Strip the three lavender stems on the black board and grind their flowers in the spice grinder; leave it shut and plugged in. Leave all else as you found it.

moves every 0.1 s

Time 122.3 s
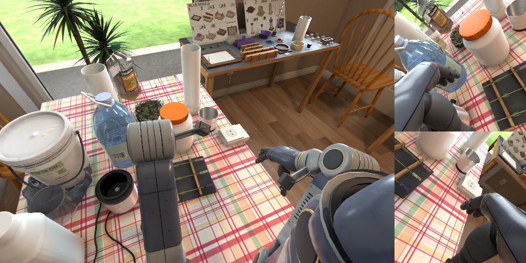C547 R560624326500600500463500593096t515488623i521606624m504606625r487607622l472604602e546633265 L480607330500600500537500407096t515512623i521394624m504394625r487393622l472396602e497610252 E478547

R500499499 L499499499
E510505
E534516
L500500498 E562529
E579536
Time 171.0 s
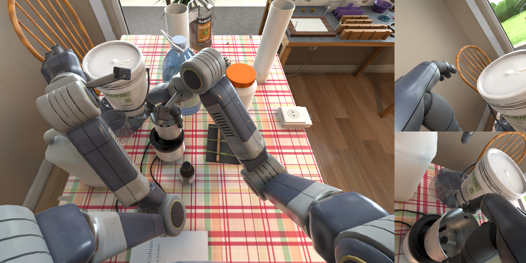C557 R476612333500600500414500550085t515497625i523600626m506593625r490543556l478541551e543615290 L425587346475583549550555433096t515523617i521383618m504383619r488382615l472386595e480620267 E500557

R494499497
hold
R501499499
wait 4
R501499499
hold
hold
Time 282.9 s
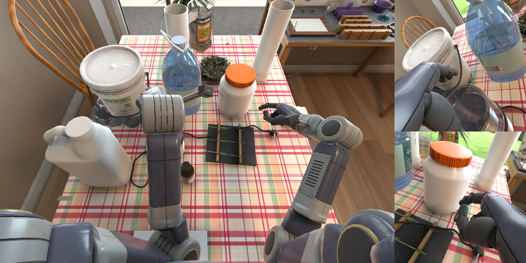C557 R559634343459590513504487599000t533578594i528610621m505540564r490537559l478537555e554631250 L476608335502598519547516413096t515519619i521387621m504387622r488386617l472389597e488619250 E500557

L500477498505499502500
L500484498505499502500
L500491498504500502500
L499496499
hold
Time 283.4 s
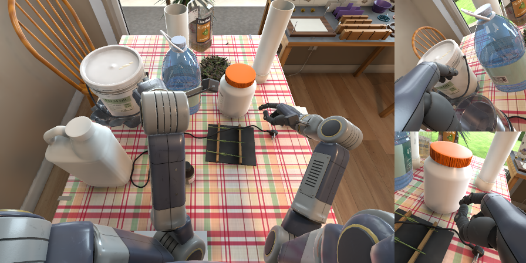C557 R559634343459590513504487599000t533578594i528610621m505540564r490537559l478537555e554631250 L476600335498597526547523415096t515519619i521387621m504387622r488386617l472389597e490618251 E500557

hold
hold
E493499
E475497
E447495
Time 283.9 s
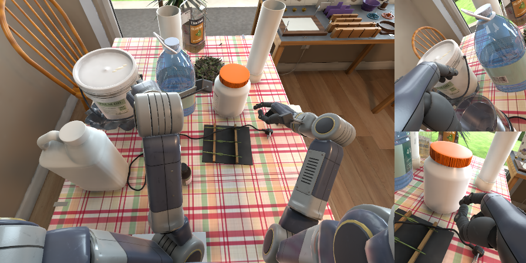C557 R555634345459590512501487599000t533578594i528610621m505540564r490537559l478537555e553631252 L473600334497597525550523417096t515519619i521387621m504387622r488386617l472389597e490618250 E497557

E417492
E388489
E366486
E351485
E344484
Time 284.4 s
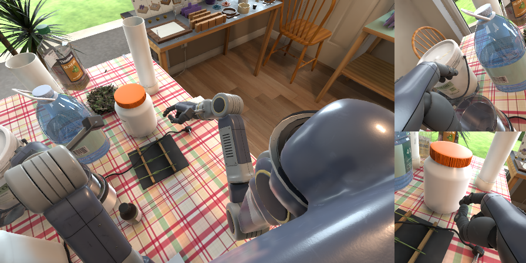C554 R481636354459590487445487583000t533578594i528610621m505540564r490537559l478537555e531633276 L419602299483597519588523459096t515519619i521387621m504387622r488386617l472389597e480620239 E458553

E347485
E358486
E378488
E405490
E438494
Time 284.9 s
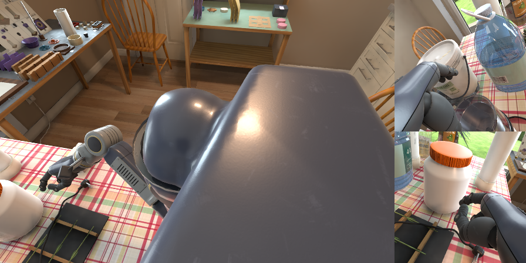C549 R403636306479590463404487523000t533578594i528610621m505540564r490537559l478537555e494633283 L396602224475597503593523530096t515519619i521387621m504387622r488386617l472389597e481620221 E418549

hold
hold
hold
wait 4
E506500
E524501
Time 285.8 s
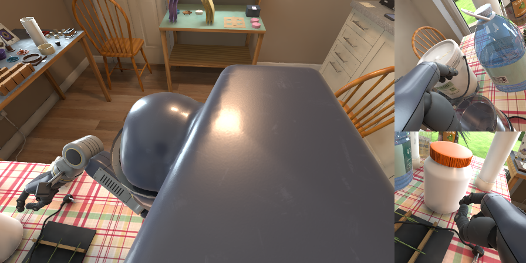C549 R392643295484590461402487512000t533578594i528610621m505540564r490537559l478537555e484640283 L394609212474597500588523540096t515519619i521387621m504387622r488386617l472389597e479627219 E414549

E552502
E584504
E612505
E635506
E649507
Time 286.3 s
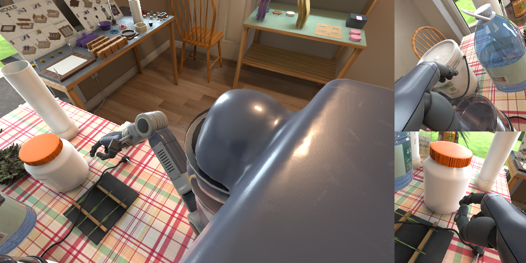C549 R429636334470590470414487549000t533578594i528610621m505540564r490537559l478537555e510633287 L399602257476597510597523503096t515519619i521387621m504387622r488386617l472389597e480620231 E441550

E656507
E653507
E642507
E622506
E595504
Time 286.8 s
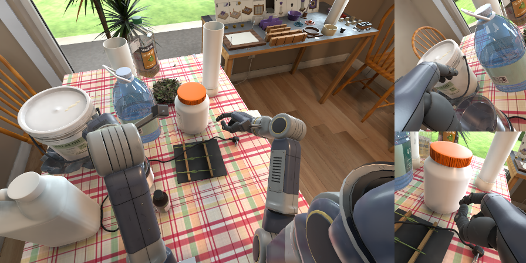C552 R526641355457590502477487596000t533578594i528610621m505540564r490537559l478537555e546638264 L449607324491597524569523431096t515519619i521387621m504387622r488386617l472389597e485625248 E484552

E562503
hold
hold
hold
hold
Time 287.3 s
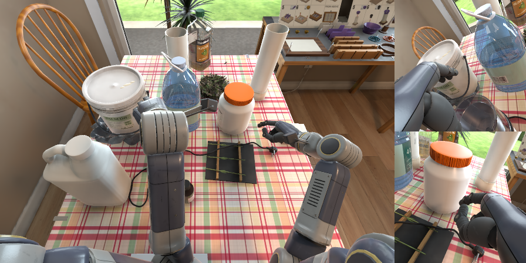C553 R559635342459590513504487599000t533578594i528610621m505540564r490537559l478537555e554633249 L476602333498597525547523415096t515519619i521387621m504387622r488386617l472389597e490619250 E500553

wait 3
Rt500498502
Rt499484516i496499501m500501502
Rt494457530i491498502m501501505r500501501l501500501
Rt489431527i491496502m501503508r500501503l501501503
Rt486431513i492496502m501501507r500502506
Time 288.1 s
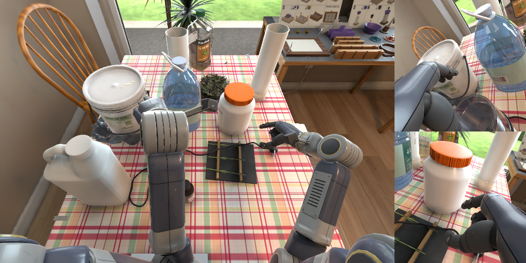C553 R559635342459590513504487599036t525524627i519607623m506542570r490538561l479538557e554633249 L476602333498597525547523415096t515519619i521387621m504387622r488386617l472389597e490619250 E500553

Rt488451499i495497500m500502505
Rt492475495i497499500l500500501
Rl501500501
Rt499497499r500501501
Rt500499500l500501501
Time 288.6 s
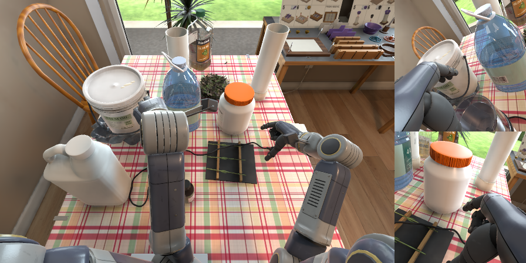C553 R559635342459590513504487599072t515488623i515605623m506543574r490540566l479538558e554633249 L476602333498597525547523415096t515519619i521387621m504387622r488386617l472389597e490619250 E500553

B498499500
Rl500501501 B491495500
B480489500
R501498496 B470484500
B461479500
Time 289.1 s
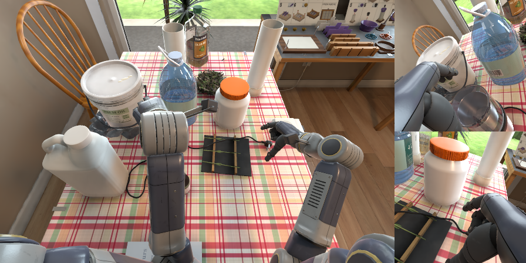C553 R560640342460591513503487599072t515488623i515605624m506543574r490540566l479539559e556637248 L477607333498597525548523415096t515519619i521387621m504387622r488386617l472389597e493624248 E500553

B453475501
B448472501
B446471500
B445471500
B446472501
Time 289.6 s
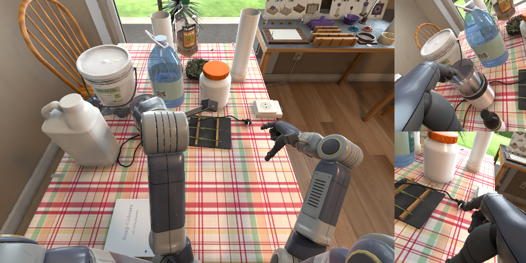C552 R562634337459590513504487599072t515488623i515605624m506543574r490540566l479539560e555631247 L480600328498597525547523415096t515519619i521387621m504387622r488386617l472389597e492618248 E500553

B450473501
B456476500
B464480500
B473485500
B483491500
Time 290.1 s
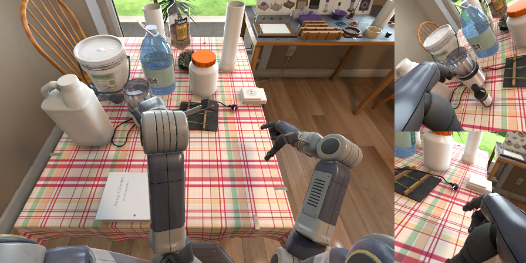C552 R558635344459590514505487599072t515488623i515605624m506543574r490540566l479539560e551632252 L476601336498597526546524414096t515519619i521387621m504387622r488386617l472389597e488619254 E500553

B493496501
B497496505
B496490512
B492482521
B488474530
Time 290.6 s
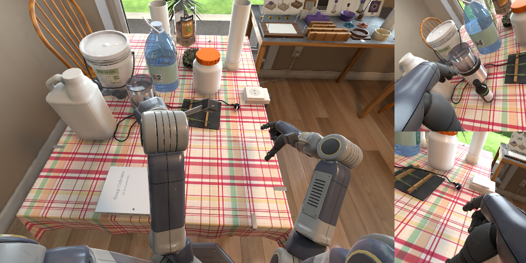C553 R560635341460591514505487599072t515488623i515605624m506543574r490540566l479539560e555632247 L477602333499597525546523414096t515519619i521387621m504387622r488386617l472389597e491619248 E500553

B485467539
B483460546
B481454552
B479449558
B478445564
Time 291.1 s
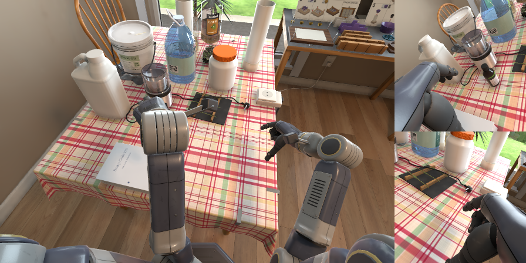C553 R554635338460591514505487599072t515488623i515605624m506543574r490540566l479539560e549632245 L472602330498597525547523415096t515519619i521387621m504387622r488386617l472389597e485619246 E500553

B477441568
B476439571
B476437573
B475436574
B475436573
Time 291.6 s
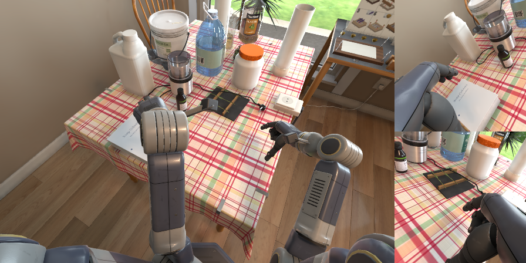C553 R562636343459590512501487599072t515488623i515605624m506543574r490540566l479539560e557633250 L480602332497597525549523416096t515519619i521387621m504387622r488386617l472389597e493620251 E500553

B475438572
B476440570
B477443566
B479447561
B481452556
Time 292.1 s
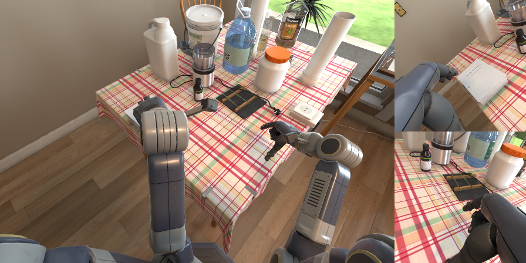C554 R559635337459590512502487599072t515488623i515605624m506543574r490540566l479539560e554632244 L477601327497597526549523416096t515519619i521387621m504387622r488386617l472389597e491619245 E500553

B483457550
B484463542
B487470534
B490478526
B493485518
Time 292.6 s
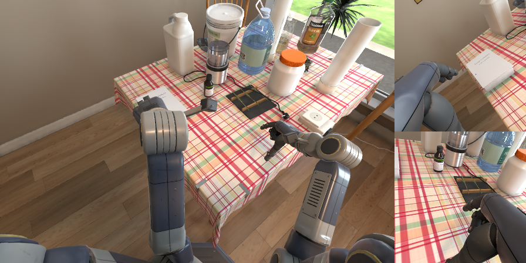C553 R560637343459590514504487599072t515488623i515605624m506543574r490540566l479539560e553634250 L477604334498597526547524415096t515519619i521387621m504387622r488386617l472389597e490621251 E500553

B496493509
hold
hold
hold
hold
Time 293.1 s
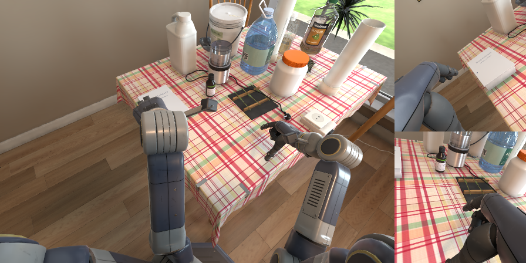C553 R560637342460590514505487599072t515488623i515605624m506543574r490540566l479539560e554634249 L478604334498597525546523414096t515519619i521387621m504387622r488386617l472389597e491621250 E500553

hold
hold
hold
L498500499
B501496501
B502489501
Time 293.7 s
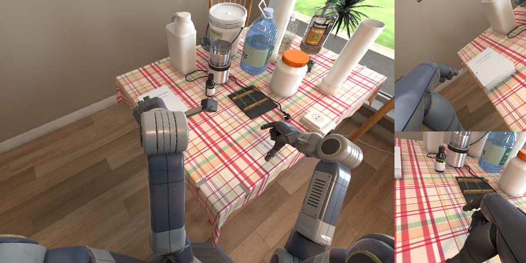C553 R560637342460590514505487599072t515488623i515605624m506543574r490540566l479539560e555634249 L478604334498597526546523414096t515519619i521387621m504387622r488386617l472389597e491621251 E500553

B504481502
B505473502
B506466503
B508460504
L501499499 B509455504
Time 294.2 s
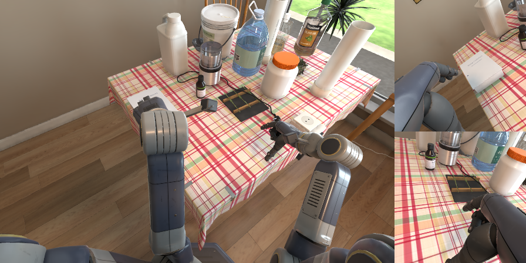C553 R560638346460590514504487599072t515488623i515605624m506543574r490540566l479539560e555635253 L478605338498597526547523415096t515519619i521387621m504387622r488386617l472389597e492622254 E500553

B510450504
B511446505
B511442505
B512438505
B512436506
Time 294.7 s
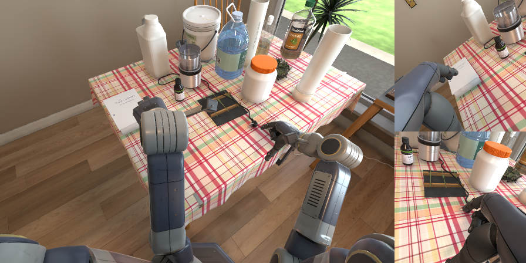C553 R566637341460590513504487599072t515488623i515605624m506543574r490540566l479539560e561635248 L483604332498597525547523415096t515519619i521387621m504387622r488386617l472389597e497622249 E500553

B513435506
B513435506
B513436506
B512437506
B512439506
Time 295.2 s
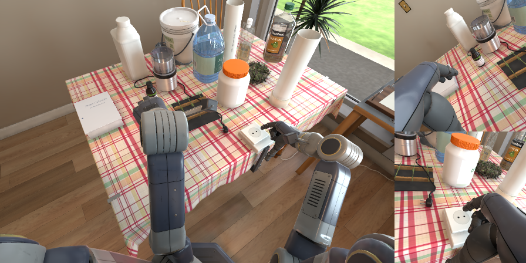C553 R563636343459590513504487599072t515488623i515605624m506543574r490540566l479539560e558634250 L480603335498597525547523415096t515519619i521387621m504387622r488386617l472389597e494620251 E500553

B511443505
B510447504
B509451504
B509456504
R498499499 B508462504
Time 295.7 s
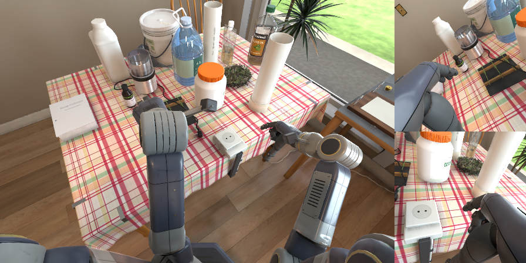C553 R561636336459590514505487599072t515488623i515605624m506543574r490540566l479539560e555633243 L479602328498597525546523415096t515519619i521387621m504387622r488386617l472389597e492620244 E500553

B506469503
B504476502
B503483502
B502490501
hold
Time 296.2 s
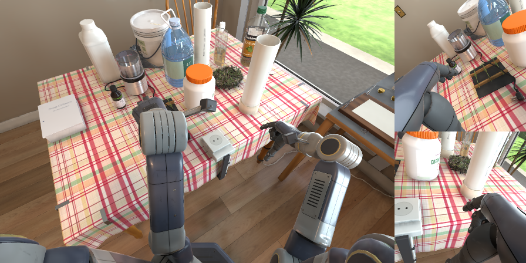C553 R558638343459590513504487599072t515488623i515605624m506543574r490540566l479539560e553635249 L475605334498597525547523415096t515519619i521387621m504387622r488386617l472389597e489622251 E500553

hold
hold
hold
hold
hold
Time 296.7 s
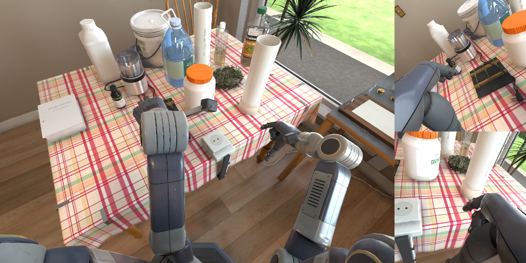C553 R559638343459590513504487599072t515488623i515605624m506543574r490540566l479539560e553635249 L476605334498597525547523415096t515519619i521387621m504387622r488386617l472389597e490622250 E500553

hold
hold
hold
hold
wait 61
R494500501t500506502i500487502 L494500499499501500500
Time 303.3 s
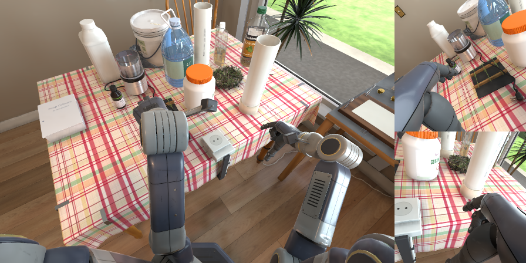C553 R558638343459590514504487599072t515488623i515605624m506543574r490540566l479539560e553635249 L476605334498597525547523415096t515519619i521387621m504387622r488386617l472389597e490622250 E500553

R487502503500499500500t500512502i500482502 L486501500498501500500
R477504507500498500500t500511501i500484501 L473503501497502501500
R467506512500497500500t500511500i500488500 L462505502495504501500
R458508515501497500500t500509499i500488500 L453506503494505501500
R453509517501497500500t500510500i500494500 L449506504493505501500
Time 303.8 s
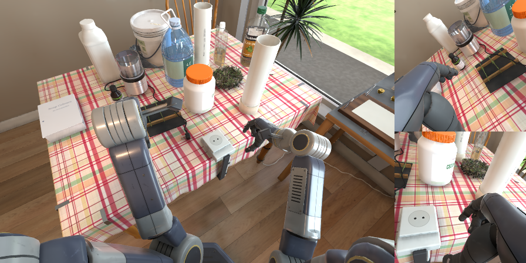C553 R541642349459590512500487599041t515506624i515579626m506543574r490540566l479539560e553635249 L457607335498599516540516410096t515519619i521387621m504387622r488386617l472389597e489621259 E500553

R451510517501496500500t500511500i500495500 L452506503493505501500e498490534
R451510518501496500500t500501500i500499500 L458505502495505501500e496491531
R451510517501496500500t500503500i500493500r500500499l500500499 L471504501497503501500
R451509517501496500500i500498500r499500500l500499500 L483502500498501501500
R451509517501497500500t500504500 L492500499
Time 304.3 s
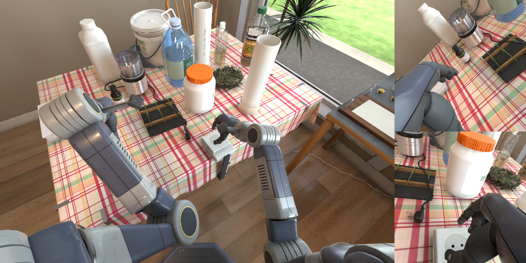C553 R514648359458590509491486599031t515513625i515574626m506543574r490540566l478539559e553635256 L440610336498600509535509407096t515519619i521387621m504387622r488386617l472389597e487618273 E500553

R452509517501497500500t500505500r500500501l500500501
R457508515501496500500t500501500i500499500
R464507513500497500500t500507499i500492499m500500499r500500499l501501499
R475504509t500502500i500501500m500500501r500500499l501500500
R486502505501499500500m500500501r500499500
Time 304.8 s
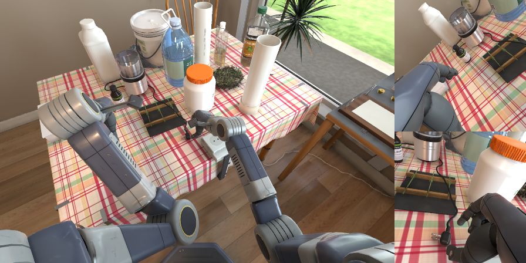C553 R494652366458590507486486598025t515519624i515573625m506543574r490540566l479539559e549632267 L440610336497600509535509407096t515519619i521387621m504387622r488386617l472389597e486618273 E500553

R494501501r500500501
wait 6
R501499499
hold
hold
hold
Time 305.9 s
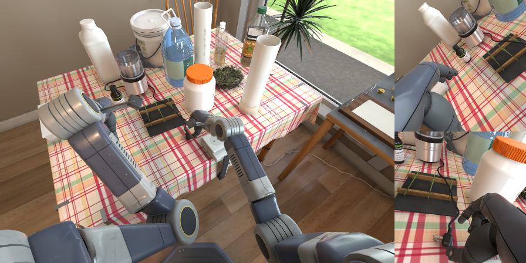C553 R494652366458590507486485598027t515518625i515576626m506543574r490540566l479539560e549632268 L440610336497600509535509407096t515519619i521387621m504387622r488386617l472389597e486618273 E500553

R499504500t500501500i500499500
R497509500
R495514499
R494517499
R495516500500501500500
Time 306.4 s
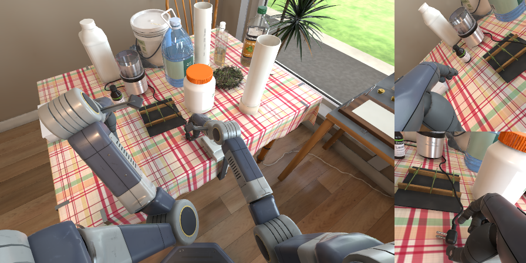C553 R492658367458590507486486598026t515518625i515575626m506543574r490540566l479539560e548632267 L440610336497600509535509407096t515519619i521387621m504387622r488386617l472389597e486618273 E500553

R497513499
R498509499
R499505499
hold
hold
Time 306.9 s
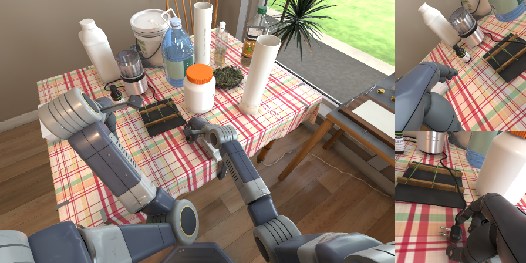C553 R491662367458590508487485598026t515518625i515575626m506543574r490540566l479539560e548632267 L440610336497600509535509407096t515519619i521387621m504387622r488386617l472389597e486618273 E500553

R500500499t500505500i500495500
hold
Rt500505500i500494500
Rt500505500i500494500
Rt500505500i500494500
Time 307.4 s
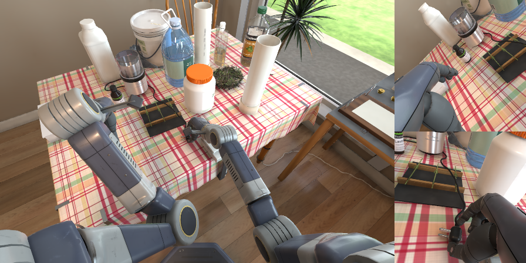C553 R491662367458590508487485598019t515524625i515572626m506543574r490540566l479539560e548632267 L440610336497600509535509407096t515519619i521387621m504387622r488386617l472389597e486618273 E500553

Rt500500499i500492499
Rt500499499i500491499
Ri500491499
Rt500507499i500494498m500500499r500500499l500500499
Rt501513498i501489497m500500497r500500497l500500498
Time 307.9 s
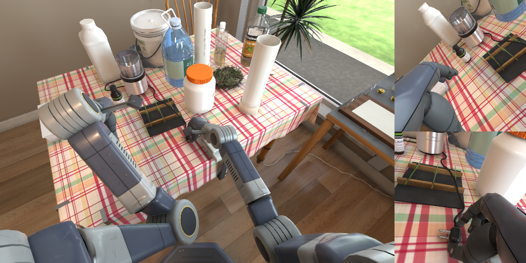C553 R491663367458590508487486598016t515524624i515566625m506543574r490540566l479539559e548632267 L440610336497600509535509407096t515519619i521387621m504387622r488386617l472389597e486618273 E500553

Rt501519496i502483495m500500497l500500497
Rt501518495i502484495m500500497r500500497l501500497
Rm500500497r500500497
Rm500500497r500500497l501501497
Rm500500497r500500497
Ri503484495m500500497r500500497l500500498
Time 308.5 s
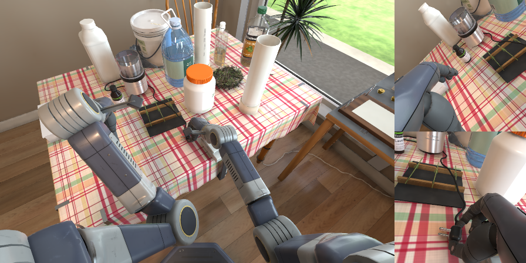C553 R491663367458590507487486598013t515527624i515565625m506543569r490540561l479540555e548632267 L440610336497600509535509407096t515519619i521387621m504387622r488386617l472389597e486618273 E500553

Rm500500497r500501497l500500498
R500498499
R500494499m500500497r500501498l500501498
R500488499501500499500
R499481499503499494500
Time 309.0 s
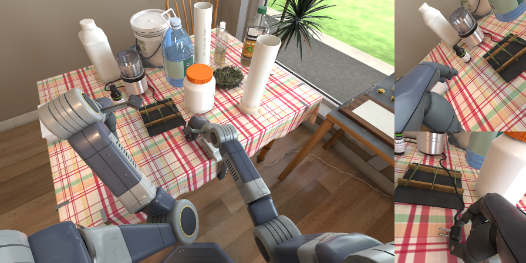C553 R491660367458591508487485598013t515527624i516565625m506544564r490541557l479540552e548632267 L440610336497600509535509407096t515519619i521387621m504387622r488386617l472389597e486618273 E500553

R498477499505498489500m500501499r499501499l500501499
R497475499506497486500
R497476498506497485500
R498482498505498487500t502517496m500501500r500502499
R499487499504499491500
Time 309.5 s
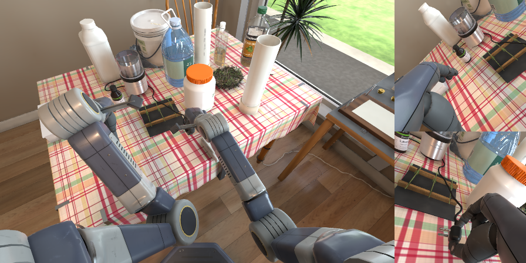C553 R491649367481597516478480595013t515527624i516565625m506545563r490542556l478541551e546630271 L440610336497600509535509407096t515519619i521387621m504387622r488386617l472389597e486618273 E500553

R499493499
R500497499501500499500
hold
hold
R502499498501500498500
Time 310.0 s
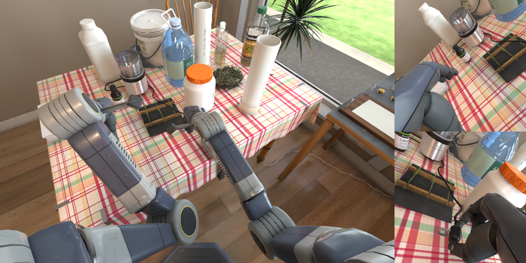C553 R491647367485597519477478595014t515527624i516565625m506545563r490543556l478541551e546630271 L440610336497600509535509407096t515519619i521387621m504387622r488386617l472389597e486618273 E500553

R503499498502500496500
R505499496503499493500
R508498495505498489500
R510498494507498486500
R511498493507498484500
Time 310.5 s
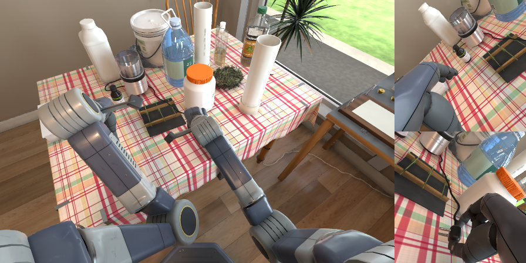C553 R495646365503596527470475592014t515527624i516565625m506545563r490543556l478541551e546631269 L440610336497600509535509407096t515519619i521387621m504387622r488386617l472389597e486618273 E500553

R511497493507498483500
R511498493508499483500
R511498493508498484500
R512499493507498484500
R512499493508498483500
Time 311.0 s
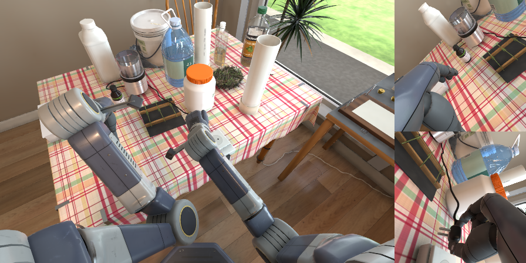C553 R502645363529587540459474587014t515527624i516565625m506545563r490543556l478541551e548633264 L440610336497600509535509407096t515519619i521387621m504387622r488386617l472389597e487618273 E500553

R512499493508498483500
R512499493508498483500
R512499493508499483500
R512499493507499484500
R513500494507498484500
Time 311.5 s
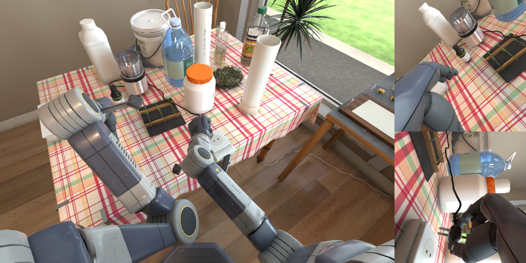C553 R509644360552567553448476582014t516527624i516565625m506545563r490543556l478541551e550634258 L440610336497600509535509407096t515519619i521387621m504387622r488386617l472389597e486618273 E500553

R513500494508498483500
R512501494508498484500
R511503494506499486500
R508505495505499489500
R505505497503499493500
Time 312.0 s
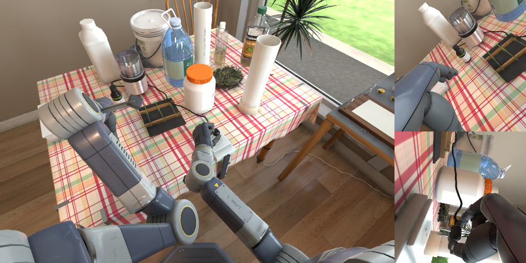C553 R516645358566543562439481577014t516527624i516565625m506545563r490543556l478541551e553635251 L440610336497600509535509407096t515519619i521387621m504387622r488386617l472389597e486618273 E500553

R503505498502500496500
hold
R500501499500500500500
R500500499
hold
